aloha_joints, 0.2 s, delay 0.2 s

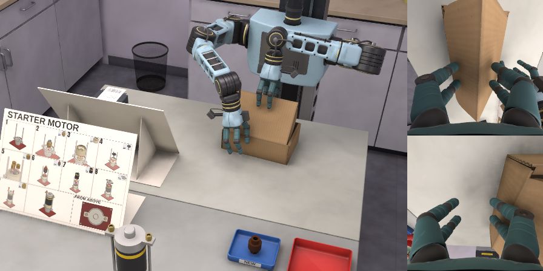R joints 103 9 -104 57 -65 74 42, 586 6 71, 6 26 -96, -100 -4 -7, 52, tips 18 -35 131, 19 33 131, -19 36 131, -19 -35 131. L joints 114 27 -88 107 101 -94 -97, 427 41 169, 23 1 -97, 97 4 23, 54, tips 19 35 131, 19 -35 131, -19 -36 131, -19 35 131. Torso joints 601. Base. Camera 2009 495 1124, -76 -33 -56, -42 91 3
[1.989, 0.463, -1.541, 1.865, 1.761, -1.641, -1.686, 0.49, 0.019, 0.035, 0.131, 0.019, -0.035, 0.131, -0.019, -0.036, 0.131, -0.019, 0.035, 0.131, 1.790, 0.157, -1.812, 0.994, -1.132, 1.287, 0.729, 0.46, 0.018, -0.035, 0.131, 0.019, 0.033, 0.131, -0.019, 0.036, 0.131, -0.019, -0.035, 0.131, 0.601, 0.000, 0.000, 0.000]

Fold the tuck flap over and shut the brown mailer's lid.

[1.982, 0.495, -1.638, 2.125, 1.511, -1.532, -1.466, 0.47, 0.019, 0.035, 0.131, 0.019, -0.035, 0.131, -0.019, -0.035, 0.132, -0.019, 0.035, 0.131, 1.787, 0.157, -1.814, 0.997, -1.133, 1.283, 0.732, 0.52, 0.018, -0.035, 0.131, 0.019, 0.038, 0.131, -0.019, 0.036, 0.131, -0.019, -0.036, 0.131, 0.601, 0.000, 0.000, 0.000]
